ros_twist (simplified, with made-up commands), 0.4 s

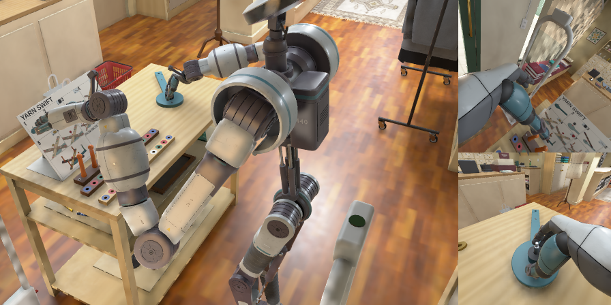R 767 -437 47, 42 25 -87, 54 -84 1, 57, tips 22 19 153, 30 96 155, 6 97 154. L 619 341 383, 70 -44 -57, -47 -87 10, 119, tips 21 14 152, 30 -130 154, 6 -130 154. Base. Camera -439 1159 1182, 38 -70 -61, -88 -48 1

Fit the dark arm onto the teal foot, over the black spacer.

right_twist: {linear: {x: 0.000, y: 0.000, z: 0.075}, angular: {x: 0.00, y: 0.00, z: 0.00}}
right_gripper: {position: 0.056}
right_thumb: {thumb_x: 0.000, thumb_y: 0.000, thumb_z: 0.000}
right_index: {index_x: 0.000, index_y: 0.000, index_z: 0.000}
right_middle: {middle_x: 0.000, middle_y: 0.000, middle_z: 0.000}
left_twist: {linear: {x: 0.000, y: 0.000, z: 0.000}, angular: {x: 0.00, y: 0.00, z: 0.00}}
left_gripper: {position: 0.119}
left_thumb: {thumb_x: 0.000, thumb_y: 0.000, thumb_z: 0.000}
left_index: {index_x: 0.000, index_y: 0.000, index_z: 0.000}
left_middle: {middle_x: 0.000, middle_y: 0.000, middle_z: 0.000}
cmd_vel: {linear: {x: 0.000, y: 0.000}, angular: {z: 0.000}}
